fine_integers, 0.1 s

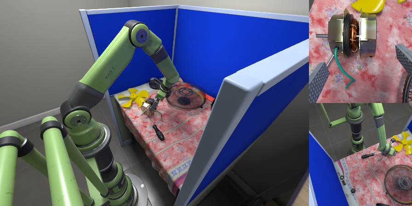R 407 107 123, -10 42 -90, 81 56 17, 104. Camera 47 -410 645, 42 63 -65, 83 -56 0
40655,10749,12323,-12585,-25161,-4933,10400

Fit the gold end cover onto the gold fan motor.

40636,10776,11215,-13789,-22211,-5541,10400
